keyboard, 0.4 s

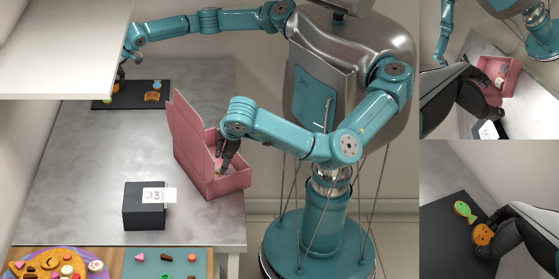R -353 1112 1784, -1 100 4, -99 -1 -14, 52, tips 15 11 124, 21 78 125, 4 78 126. L 38 968 1180, -26 96 -13, 1 -13 -99, 62, tips 15 -9 124, 21 -85 125, 4 -85 126. Base. Camera 2015, 0 60 80, 100 0 0

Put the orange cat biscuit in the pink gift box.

R> r18 x18 thumb 1 11 -1 index 0 -4 -1 middle 0 -4 -1
